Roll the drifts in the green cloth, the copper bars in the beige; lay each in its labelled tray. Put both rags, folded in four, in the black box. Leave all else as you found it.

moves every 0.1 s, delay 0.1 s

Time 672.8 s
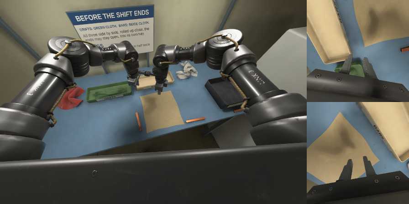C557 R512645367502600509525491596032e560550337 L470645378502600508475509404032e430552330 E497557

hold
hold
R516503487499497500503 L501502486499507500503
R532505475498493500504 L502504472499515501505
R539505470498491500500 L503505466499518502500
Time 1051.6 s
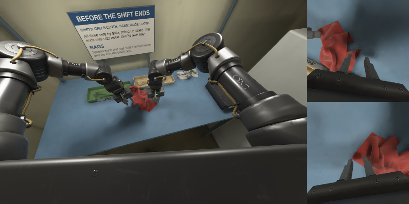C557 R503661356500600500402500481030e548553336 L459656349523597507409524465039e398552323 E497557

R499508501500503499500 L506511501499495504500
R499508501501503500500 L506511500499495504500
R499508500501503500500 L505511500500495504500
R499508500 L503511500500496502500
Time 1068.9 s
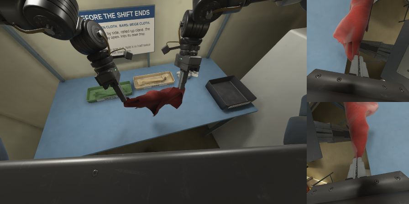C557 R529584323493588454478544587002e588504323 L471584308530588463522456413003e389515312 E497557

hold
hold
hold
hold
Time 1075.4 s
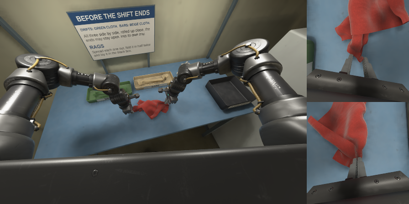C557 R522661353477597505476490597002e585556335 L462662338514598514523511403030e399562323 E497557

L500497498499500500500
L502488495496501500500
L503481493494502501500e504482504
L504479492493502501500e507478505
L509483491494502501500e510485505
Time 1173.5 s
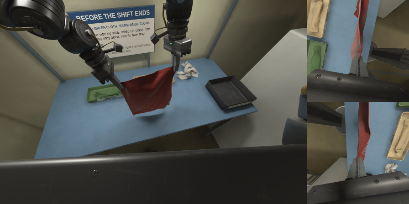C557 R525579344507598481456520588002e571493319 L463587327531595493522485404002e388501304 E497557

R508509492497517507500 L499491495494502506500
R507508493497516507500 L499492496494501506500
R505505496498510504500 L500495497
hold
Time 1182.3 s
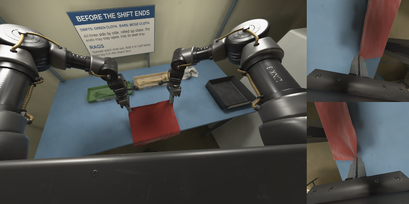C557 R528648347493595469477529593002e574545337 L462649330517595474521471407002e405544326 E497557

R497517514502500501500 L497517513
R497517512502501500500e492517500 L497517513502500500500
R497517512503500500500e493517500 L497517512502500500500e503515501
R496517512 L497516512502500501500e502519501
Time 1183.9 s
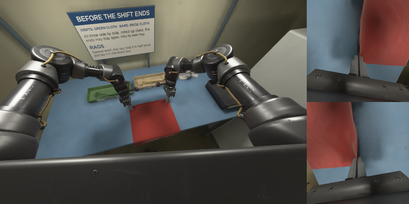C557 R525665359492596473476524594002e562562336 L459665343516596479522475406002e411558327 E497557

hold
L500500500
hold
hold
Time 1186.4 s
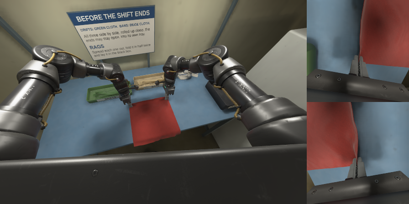C557 R524665364492597476476521595002e558563336 L458665348515597482522479405002e412558327 E497557

R502487496503500500500 L502487495502500501500
R503483495504500500500 L503483494503501502500
R503484494503500499500 L503484495503501502500
R503484494503500499500 L502484495503500502500
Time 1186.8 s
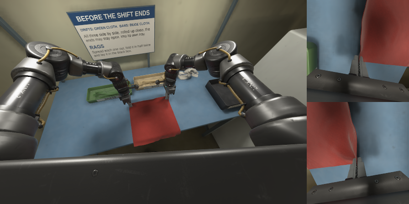C557 R525659363492598481476517596002e566557337 L459660346513598485522482404002e410553327 E497557

R502485494503500500500 L502484495503500502500
R504485491505500500500 L503484491504500502500
R506484488507500501500 L505484487506500502500
R507484486507500502500 L507484485508500502500e497483499
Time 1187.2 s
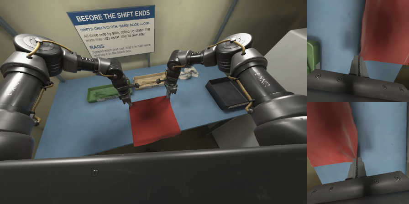C557 R526653359493599487476511597002e575551336 L460653343510599490522488403002e408547327 E497557

R506483484507500502500e527484496 L507483485508500502500e500489499
R506484484507500502500e525484495 L506484485507500502500e502485500
R506485487507499502500 L505485486507500501500
R503491492 L503491491
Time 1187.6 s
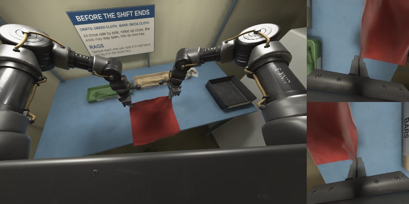C557 R529645353490599498476499597002e586544335 L462645337507600502522500403002e408540327 E497557

R501497497502500501500 L501498497501500501500
hold
hold
R500501500
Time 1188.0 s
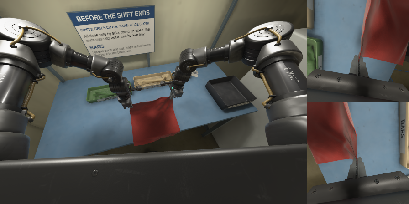C557 R529644352489599501476496597002e588544334 L463644335506600504522503403002e409540327 E497557

hold
B496500500
B484500500
B468500500
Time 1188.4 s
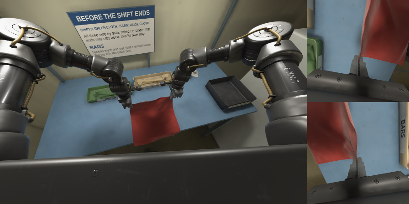C557 R529644351489599501476496597002e588544332 L463644335506600504522503403002e409540324 E497557

B456500500
L501497492502500500500 B450500500
B450500500
L500499498 B458500500
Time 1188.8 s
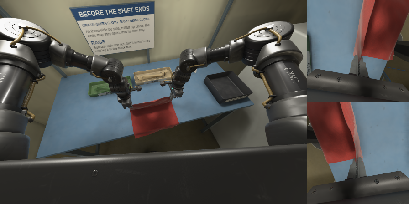C557 R529644351489599501476496597002e588544331 L463644335506600505522503403002e409540324 E497557

B474500500
B490500500
hold
hold
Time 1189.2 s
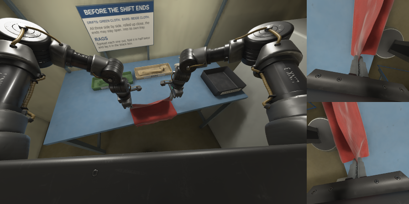C557 R529644352489599501476496597002e588544335 L463644336506600505522504403002e409540327 E497557

hold
hold
hold
hold
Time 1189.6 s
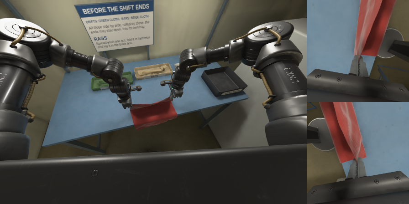C557 R529644352489599501476496597002e587544335 L463644336506600505522504403002e409540327 E497557

hold
hold
hold
hold
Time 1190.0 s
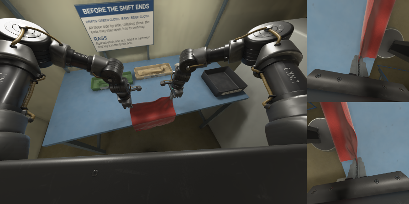C557 R529644351489599501476496597002e588544334 L463644335506600505522503403002e409540326 E497557

hold
R504504491507500501500 L504504491507500500500
R508507483513500503500 L508507482514501500500
R511507477515500504500 L510507477517501499500
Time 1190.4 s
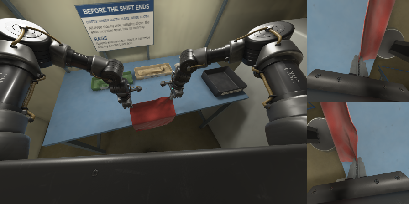C557 R531645349488599508476490596002e593545332 L464645332506599511522510403002e411541327 E497557

R511506477515500505500 L510505477517500499500
R508509481512500504500 L508508481513500500500
R505511486509500502500 L506511487509501501500
R503513489508500502500 L504513489507500502500
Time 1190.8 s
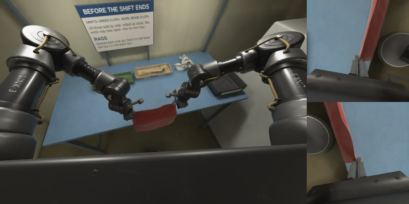C557 R534648341482595527477470593002e599551331 L468648325507594532522530407002e422547330 E497557

R504513489507500502500 L503513489507500502500
R506512488507500502500 L504512488508500502500
R505511488507500501500 L505511488508500502500
R503511490506500501500e505518495 L504511490506500502500
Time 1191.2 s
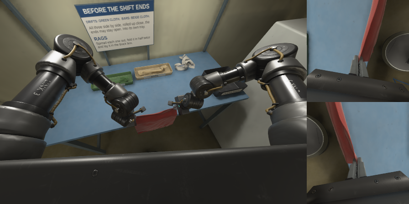C557 R536653336480591537478459589002e604559328 L469653319505591542521540411002e440554330 E497557

R501511494505500501500e506516495 L502511493504500501500
R500511495504500501500e508517493 L500511495504500501500e531513495
R500511495504500501500e509517492 L500511495504500501500e532514493
R501510494504500502500e510517491 L501511495504499501500e529514492
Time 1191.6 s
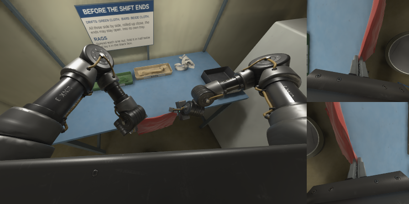C557 R537658333479588543479453586002e607567325 L470658316504588548520547414002e453560328 E497557

R502510494503500501500e511518490 L502510495504500501500
R502510496503500501500e510515490 L501509496503500501500
R500509498e509513491 L501508498502500501500
R500508498502500500500e508513491 L500509499502500500500
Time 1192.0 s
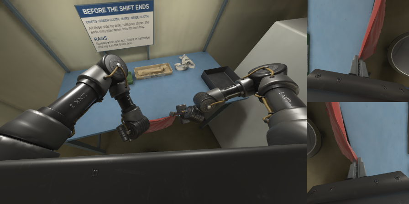C557 R537662331477585547480449583002e610573322 L471662315502585552519551416002e461566325 E497557

R500507498502500500500e507512492 L500508498502500500500
R500505499e505508495 L500505498
Re503503498
hold
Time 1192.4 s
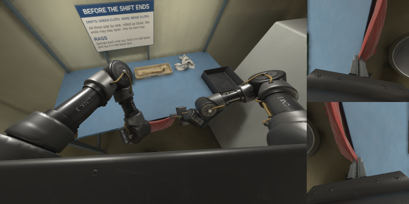C557 R537664331477584549480447582002e612576319 L471664314502584554519553417002e464569324 E497557

hold
hold
hold
hold
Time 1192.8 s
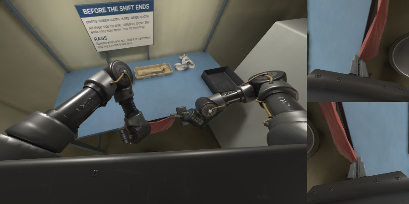C557 R538664331477584548480447582002e612576319 L471664314502584554519552417002e464569324 E497557

hold
hold
hold
hold
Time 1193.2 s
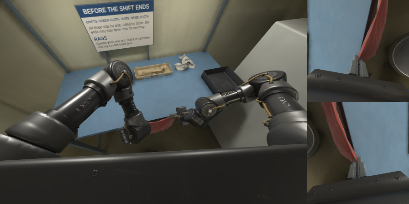C557 R537664331477584548480447582002e612576319 L471664314502584554519552417002e464569324 E497557

hold
hold
hold
hold
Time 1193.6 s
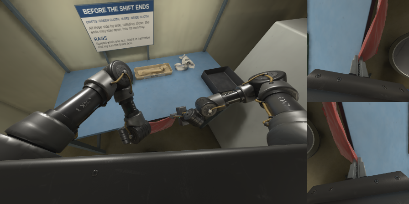C557 R537664331477584548480447582002e612576319 L471664314502584554519553417002e463569324 E497557

hold
hold
hold
hold
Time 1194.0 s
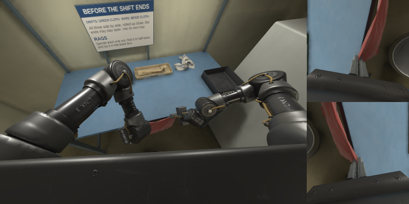C557 R537664331477584548480447582002e612576319 L471664314502584554519553417002e464569324 E497557

R502495500493499499500 L501496500493500499500
R505490500485499497500 L505491500485500497500
R507486501481500495500 L508487500481500495500e418474518
R509487501482501494500 L509486500481501494500e424486507
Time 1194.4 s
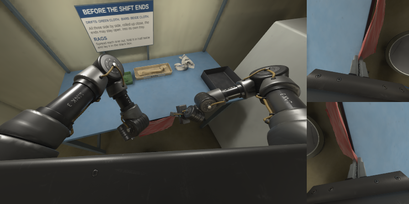C557 R538662331478591536478459588002e607566325 L472662314503591542521541411002e442561330 E497557

R515491501486501495500 L515490501485501495500e450494502
R521495503489500497500 L522493503490501496500
R524498504491500498500 L525497504492500496500
R523499505492500498500 L524498504492500497500
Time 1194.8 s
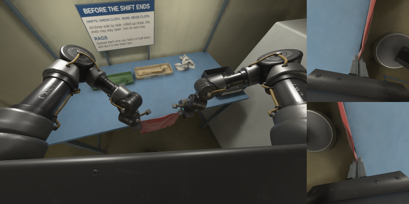C557 R546658332484597518477478595002e611558325 L479658315510597524522522405002e430559330 E497557

R520498505492500498500 L521498504492500497500
R520498505491500498500e509489495 L520498505492500496500
R521498504492500498500 L520498504492500496500
R520498504493500498500 L520498503493501497500
